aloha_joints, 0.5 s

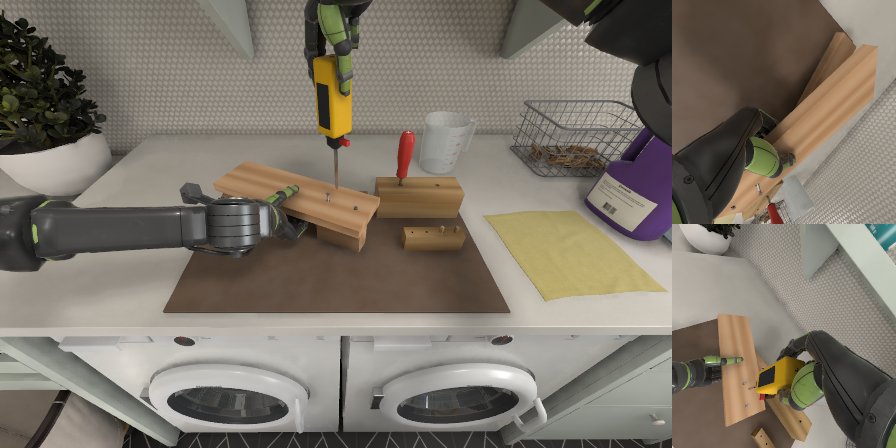R joints 125 12 -87 64 97 -81 31, 550 12 322, 1 -1 -100, 91 41 0, 34, tips 2 20 123, 23 67 125, 8 72 125, -11 43 56, -22 42 51. L joints 96 40 -103 116 -145 60 66, 587 90 93, 91 -41 2, -10 -18 98, 12, tips 15 -32 124, 20 -60 125, 4 -58 124, -12 -55 120, -27 -56 109. Torso joints 459. Base. Head 0 41. Camera 110 1 438, 75 0 -66, 0 -100 0
[1.671, 0.702, -1.790, 2.018, -2.534, 1.041, 1.146, 0.13, 0.015, -0.032, 0.124, 0.020, -0.060, 0.125, 0.004, -0.058, 0.124, -0.012, -0.055, 0.120, -0.027, -0.056, 0.109, 2.173, 0.201, -1.524, 1.110, 1.693, -1.413, 0.549, 0.35, 0.002, 0.020, 0.123, 0.023, 0.067, 0.125, 0.008, 0.072, 0.125, -0.011, 0.043, 0.056, -0.022, 0.042, 0.051, 0.459, 0.000, 0.000, 0.000, -0.001, 0.719]

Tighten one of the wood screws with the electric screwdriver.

[1.672, 0.702, -1.790, 2.023, -2.540, 1.046, 1.146, 0.00, 0.010, -0.057, 0.114, 0.020, -0.039, 0.116, 0.004, -0.055, 0.123, -0.012, -0.053, 0.119, -0.027, -0.056, 0.109, 2.158, 0.164, -1.526, 1.077, 1.678, -1.399, 0.549, 0.20, 0.009, 0.056, 0.111, 0.022, 0.052, 0.120, 0.006, 0.054, 0.119, -0.011, 0.043, 0.056, -0.022, 0.042, 0.051, 0.459, 0.000, 0.000, 0.000, -0.004, 0.719]
